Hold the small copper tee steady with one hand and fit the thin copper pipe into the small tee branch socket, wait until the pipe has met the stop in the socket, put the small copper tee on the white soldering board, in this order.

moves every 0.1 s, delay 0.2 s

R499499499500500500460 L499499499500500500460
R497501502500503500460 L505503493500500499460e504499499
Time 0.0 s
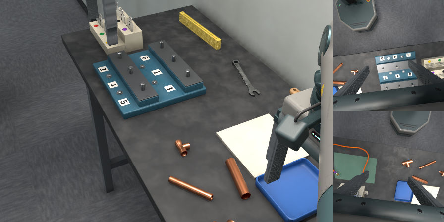C541 R546618331500600500456500590128e516571253 L459612455500600500456500590128e383581468

R493504508500508501460e499493509 L514510484501501499460e509493498
R488508514499514502460e499493514 L524518473501501498469e514486495
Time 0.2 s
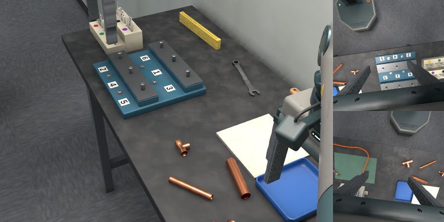C541 R546618331500600500456500590113e516571253 L459612455500600500456500590104e383581468

R485511518499519503460e499496519 L533524465502502497500e522483493
R483512521499522504477 L538526460502502496500e529491490
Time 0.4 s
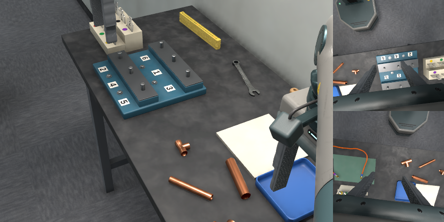C541 R545619332500600500460500592073e516571254 L462614452501600500456500590065e384580468

R481513523499524504500 L540527458502502496500e535499488
R481514524500524505500 L541527457501502496500
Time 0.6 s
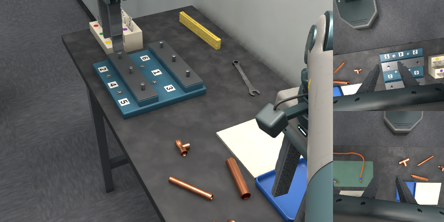C541 R542621336498600499471500596036e516569256 L468619447502600501457500590058e386577467

R481514525500524505500 L541527457501502496500
R481513525501524505500 L541527457501502496500
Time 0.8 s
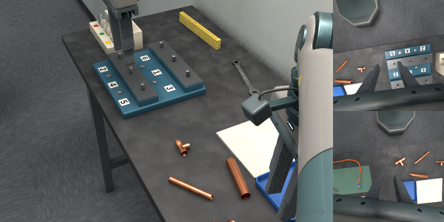C541 R539623339495600499484501599036e516570260 L475623440504600503458499591058e392576465

R481512525501523504500 L540527457501502496500
R481513525501523504500 L540528457501502495500
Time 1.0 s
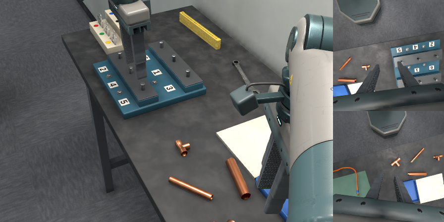C541 R536625344492600500498500600036e516571263 L481628433506600503459499591058e398578462

R481513525501523504500 L539529457501502495500
R481513525501524504500 L539532459502502495500
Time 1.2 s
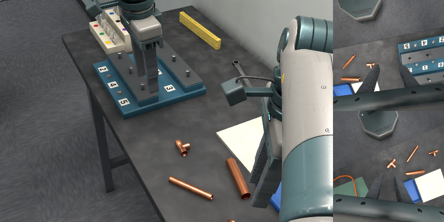C541 R533628348490599501511500599036e516573266 L488633426508600504460500592058e405580459

R482513525502524504500 L537536461502502495500
R484511522502521503500 L531536468502502495500
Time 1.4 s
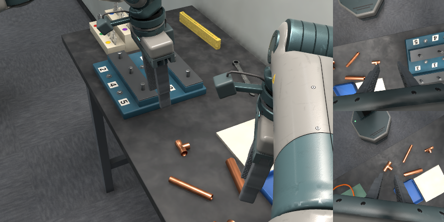C541 R530630352488599503524500597036e516574268 L495638419510599504461500592058e411582456

R486510519502517503500 L521534477501502496500
R490506512501512502500 L512524487501501497500
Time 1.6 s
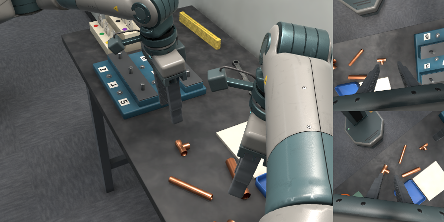C541 R527632357486599505538500593036e515576270 L501644413513599506462500593058e418585452

R494502507 L504514494
hold
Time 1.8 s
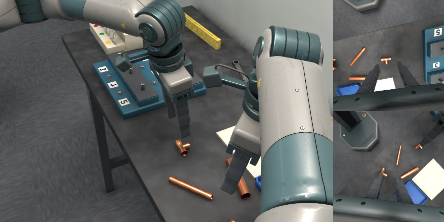C541 R525634360485599508546500589036e515577272 L505650410514599506463500593058e422588449

L499500499500500499500
hold
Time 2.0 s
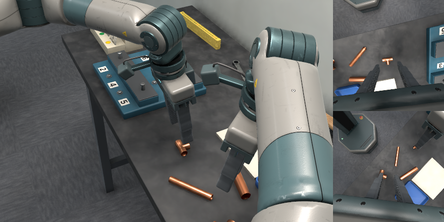C541 R525635361485598508550500587036e515578272 L506652409515599507463500593058e423590449

hold
hold
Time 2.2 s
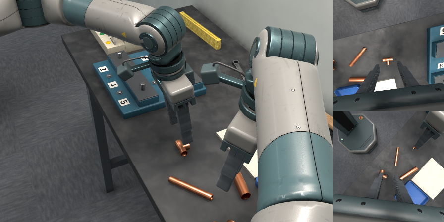C541 R524634361485598508550500587036e515578272 L506652409516599507463500593058e422591449

hold
hold
R498498498 L498498499
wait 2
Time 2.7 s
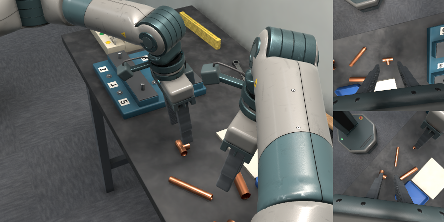C541 R525634361485598509550500587036e515578272 L506652409516598506463500593058e422591449

R499499499
hold
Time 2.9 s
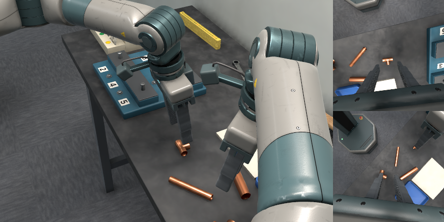C541 R524634361485598509550500587036e515578272 L506652409516598506463500593058e422590449

hold
L501513499500502500500
L502526499500504500500
L502535499500504500500
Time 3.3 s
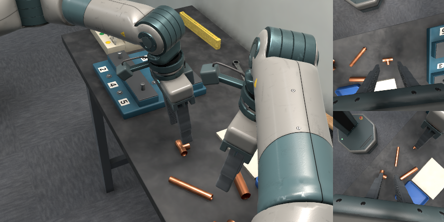C541 R524634361485598509550500587036e515578272 L506652409516598506463500593058e422590449

L501534499
L500525499
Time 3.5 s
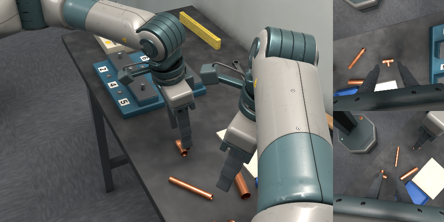C541 R524634360485598509550500587036e515578272 L506657409516599506465500594058e422592449

L499516499
L499507499
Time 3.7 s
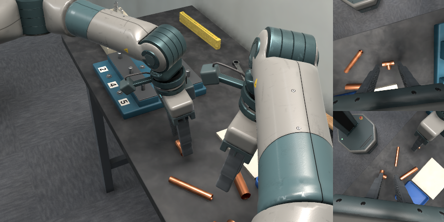C541 R524634361485598508550500587036e515578272 L506663409516599506467500594058e422596448

L499503499
hold
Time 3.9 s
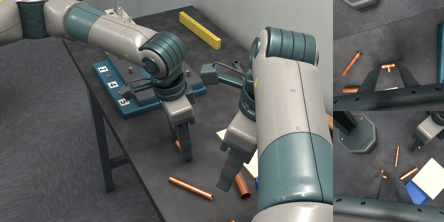C541 R524634361485598508550500587036e515578272 L506665409516599506467500594058e422597448

hold
L499499500500500500460
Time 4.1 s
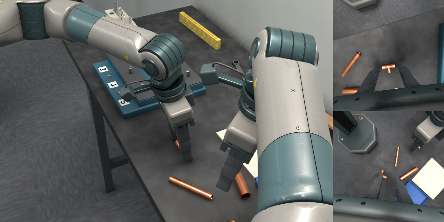C541 R524634361485598509550500587036e515578272 L506666409516598506467500594058e422598448

L499499500500500500460
L499499500500500500460
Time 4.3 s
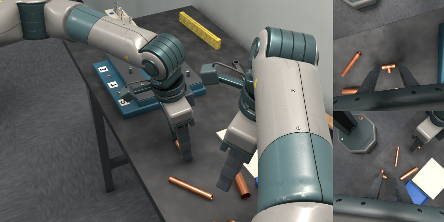C541 R524634361485598509550500587036e515578272 L506666409516598506467500594058e422598448

L499499499500500500490
L499499499500500500490
